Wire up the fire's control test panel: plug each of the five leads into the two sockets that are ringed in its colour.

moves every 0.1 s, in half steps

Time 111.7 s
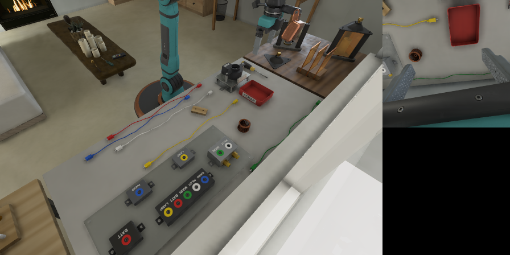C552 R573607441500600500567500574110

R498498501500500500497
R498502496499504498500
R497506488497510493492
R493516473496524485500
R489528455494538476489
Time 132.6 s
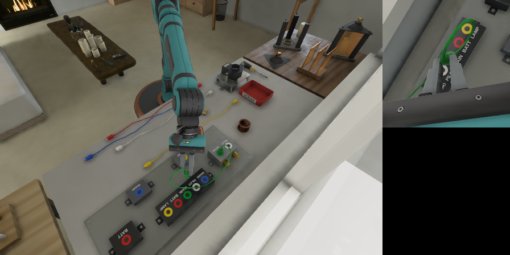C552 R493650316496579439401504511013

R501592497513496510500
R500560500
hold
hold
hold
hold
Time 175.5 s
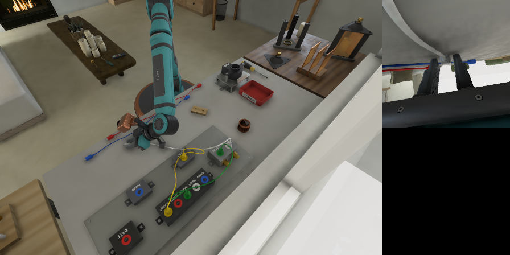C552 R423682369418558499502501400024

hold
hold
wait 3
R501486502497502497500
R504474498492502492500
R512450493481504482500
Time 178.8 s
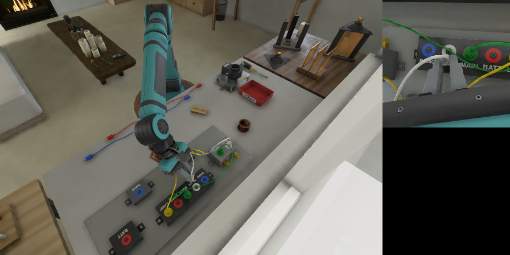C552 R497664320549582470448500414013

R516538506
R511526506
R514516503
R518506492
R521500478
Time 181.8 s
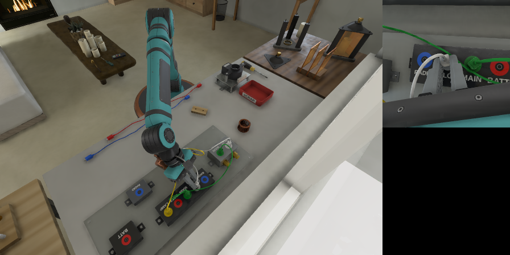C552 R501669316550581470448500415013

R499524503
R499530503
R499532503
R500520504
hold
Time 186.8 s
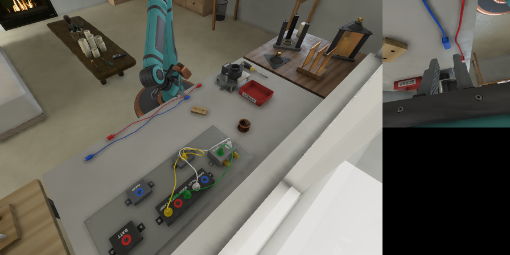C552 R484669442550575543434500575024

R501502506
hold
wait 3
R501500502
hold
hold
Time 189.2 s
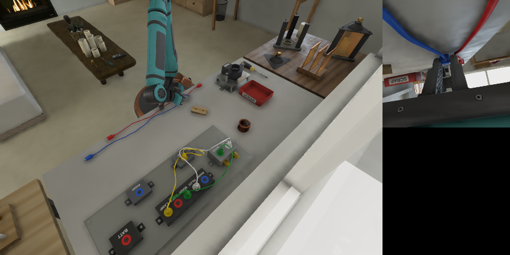C552 R491682448561557555433500574013

hold
hold
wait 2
R501492502494500502500
R501480502486500504500
R499460498473498509500
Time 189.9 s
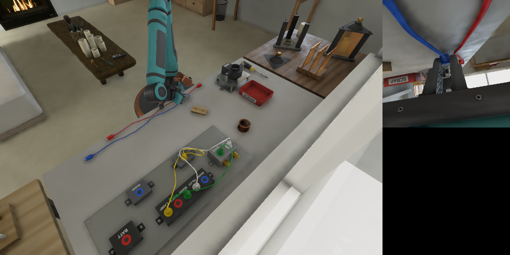C552 R491680448560560553433502574013

R496444491462498514500
R489438470450500521500
R482444449443502524500
R473454422436506528500
R466466401435508530500
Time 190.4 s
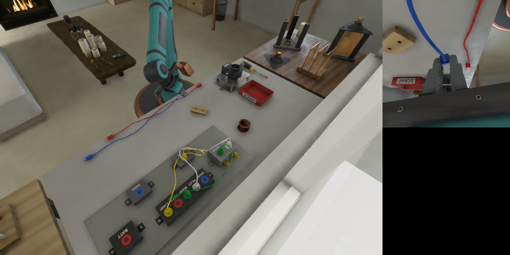C552 R488670439549583526432518571013

R460472382434510533500
R457474368435508532500
R453474359438506533500
R450472352441504534500
R449472346445502534500
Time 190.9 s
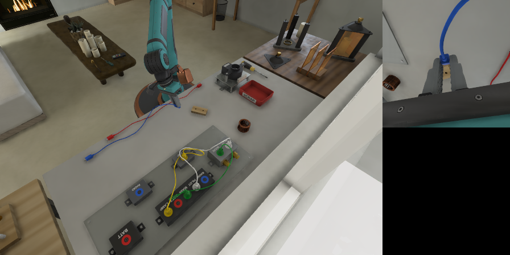C552 R479664411528595484429532563013

R448472342449500533500
R447472340453498533500
R446472338460496533500
R446472338466494532500
R446472338470492532500
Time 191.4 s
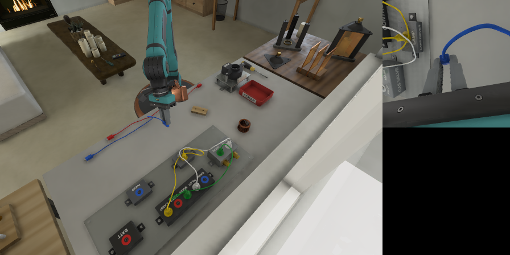C552 R470659381510590458421533552013

R446474338475492533500
R445472341478492531500
R445474341485492530500
R446474343487492531500
R448478348492494532500
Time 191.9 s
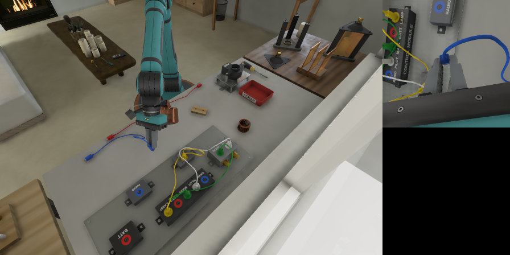C552 R458653344493584446411519542013

R452484357496494530500
R459502378498496527500
R466524399501494523500
R475552430503494518500
R483566455504494515500
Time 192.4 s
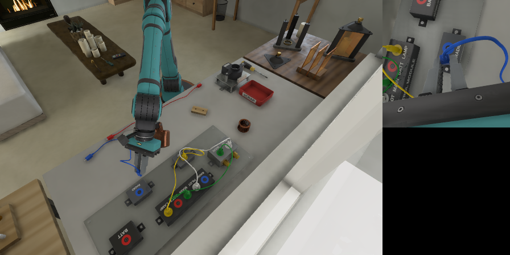C552 R451657321481582445408504538013

R491554478
hold
R498506501
hold
hold
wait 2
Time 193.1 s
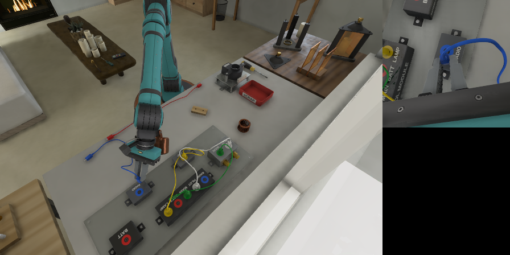C552 R450663319479581446407500537013

R494506485
R489516470503498501500
R486528462
R489532470
R494528485
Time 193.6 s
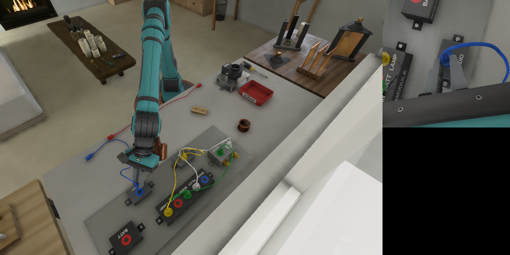C552 R448667314479582447407500536013

R496522495
R498520501
R499520503
R500522504
R502522504
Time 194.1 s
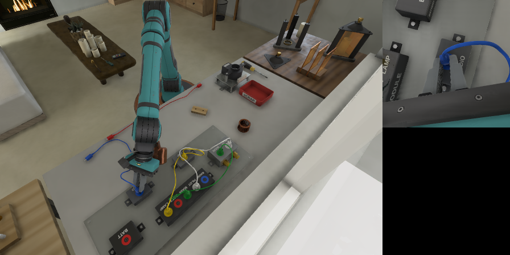C552 R448672313479582446407499536013

R501526502
R501530502
hold
hold
hold
R499508503
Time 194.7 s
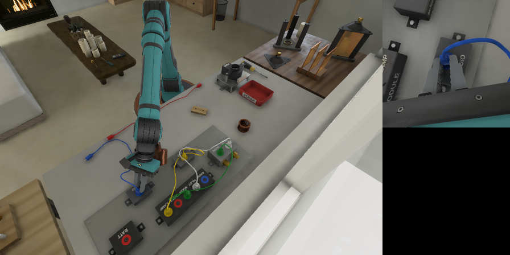C552 R448673313479581445407500536013

R499498503
R499496503
R499496503502500499510
R499496503500500500508
hold
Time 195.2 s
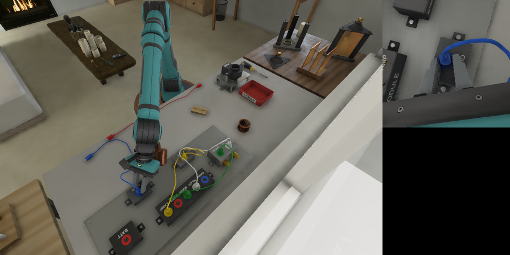C552 R448674313479582446407500536021

R502494504
R502492504
R504486509498500501500
R505474517494500501500
R512446532490502498500
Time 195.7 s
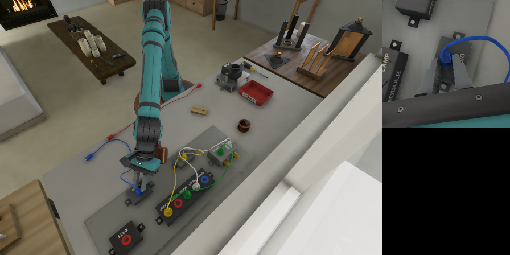C552 R448671314479581445407500536021

R515416546487506495500
R514392553482518484500
R507388551479532472500
R490412548480552452500
R472440542484570437503
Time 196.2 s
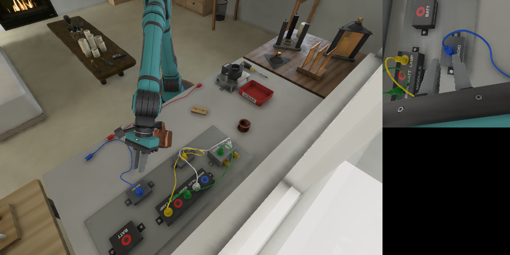C552 R449652324481577439418522553021

R455474541487586425500
R444494541491594417500
R436506545492600414500
R433510546492604416500
R431514547494606420500
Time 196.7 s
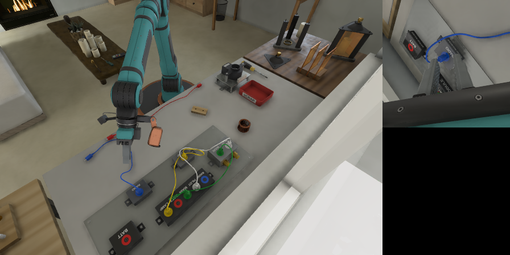C552 R437652332489583445494554584024

R427516549493608423503
R425514549494608429500
R424514552491608434500
R424514552490606441500
R424516552489604448500
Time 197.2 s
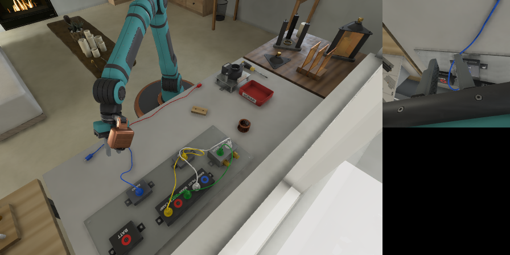C552 R423655341490585449570542557027

R426516551486600456500
R424516552484596463500
R426514551479592472500
R424514552477586477500
R424516552473580483500
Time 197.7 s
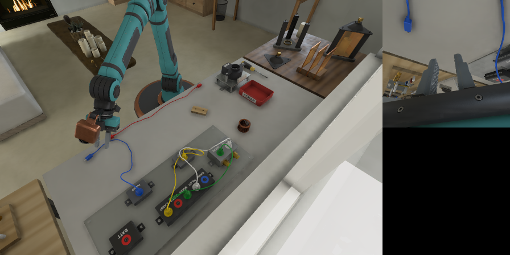C552 R406660352476583449597519486027

R425516549470574487500
R428520546470566491500
R433528537471558493500
R445540524476548491500
R457546512483538490500
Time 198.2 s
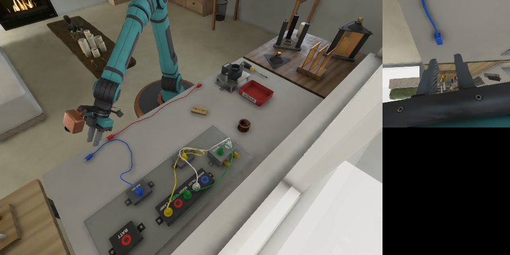C552 R392666360460575447582504443027

R474536505490524491500
hold
hold
hold
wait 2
R499498503499500503500
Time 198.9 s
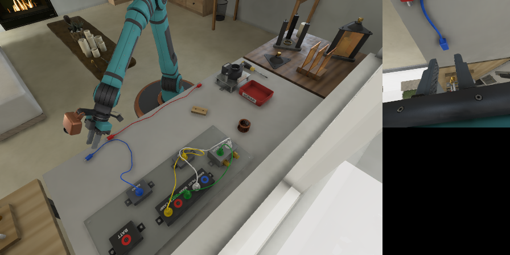C552 R389670360458575448578500437027

R498498501499502503500
R496502500496502506500
R494506496495504509500
R491510495492504512500
R491512493488504514500
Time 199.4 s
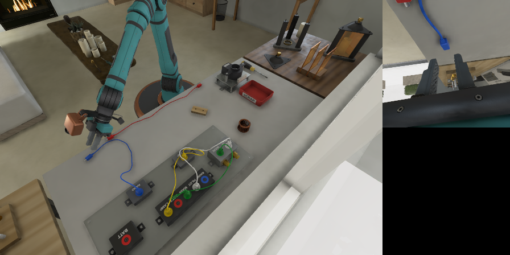C552 R388671359453571447576503435027

R488514492486502513500
R489514494486500513500
R490514491487500510500
R490514491487498510500
R490516491488498507500
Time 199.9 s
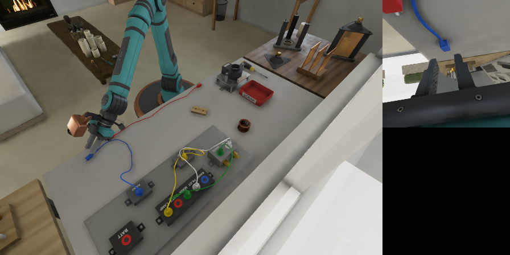C552 R386675356448561441576502435027

R489518489489496505500
R489522489491498504500
R488528488494498501500
R488526488
R489520489
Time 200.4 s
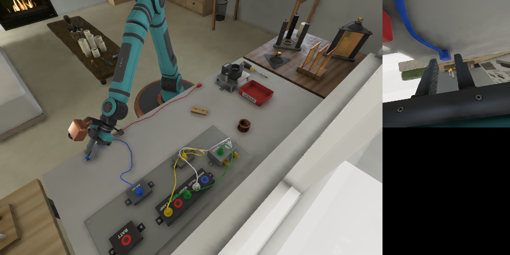C552 R384680354448557437577500436027

R492512492
R495506498
hold
R499498503
hold
R501498502500498500473
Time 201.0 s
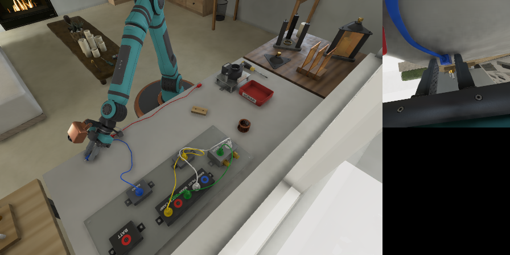C552 R383682353448557437577500436027

hold
hold
hold
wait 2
R501486502497504499500
R505472502494508496500
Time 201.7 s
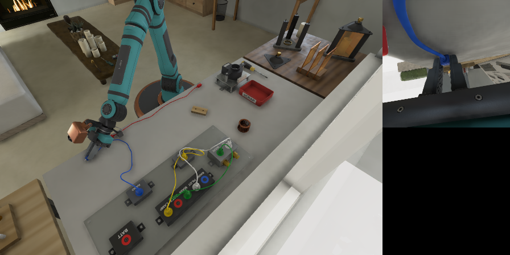C552 R383682353448557437577500437013

R519450498489516489500
R537434495484522483500
R570430485482528473500
R601434476480532463500
R633444469483534455500
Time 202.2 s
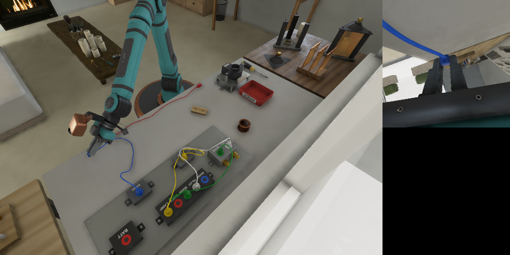C552 R393670351446558439565483426013

R653454465487534449500
R661462464493532444500
R664466462496530441500
R664466462499528437500
R666466462500526435500
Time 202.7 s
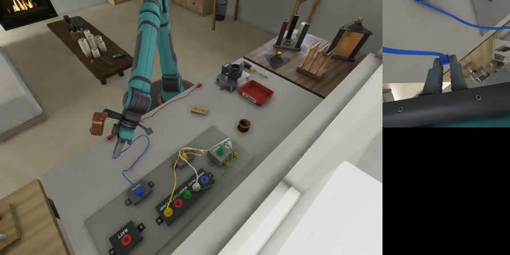C552 R425662343458574447534459415013

R665464464503524431500
R664464462507522430500
R664464462511520428500
R664464462514516426500
R664464462516514426500
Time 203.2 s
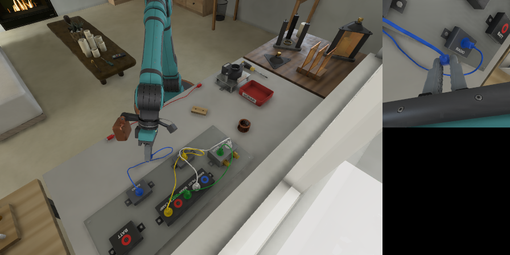C552 R460656335491590456497456410013

R662464461518510425500
R660468462521508426500
R652478463523504427500
R630500468526502433500
R605524475527502441500
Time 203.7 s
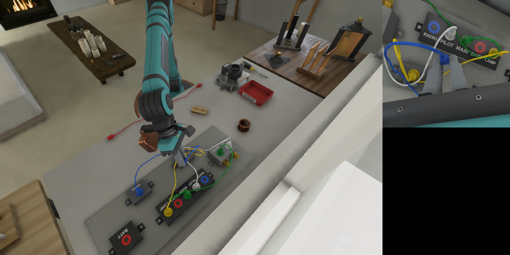C552 R493651328535589470474479406013

R570548481526502454500
R541560489523502468500
R517548495516502482500
hold
hold
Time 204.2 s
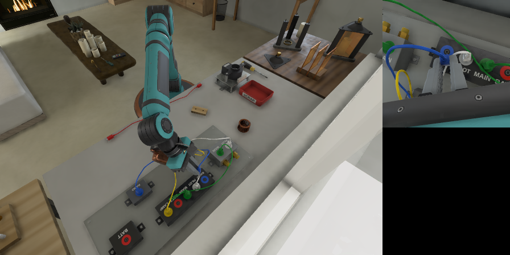C552 R503660325554582483470500405013

hold
hold
hold
R516506497499500498500
R532516493
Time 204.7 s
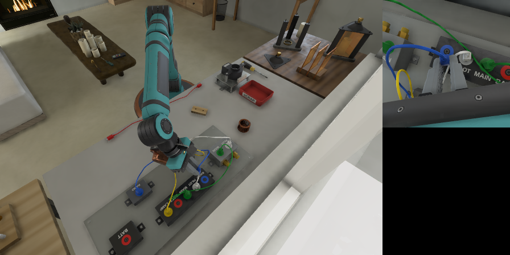C552 R503661325555582483470500405013

R539526490499498498500
R533530490
R520528496
R509524501
R503522503
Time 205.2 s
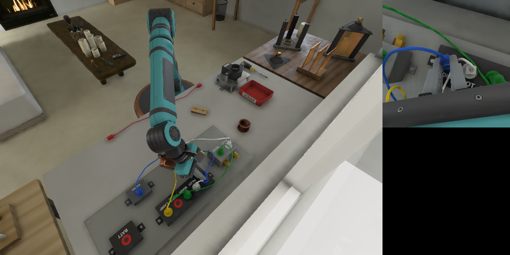C552 R509667323555582483471500404013

R499520503
R499522503
R499522503
R499522503
R501524502
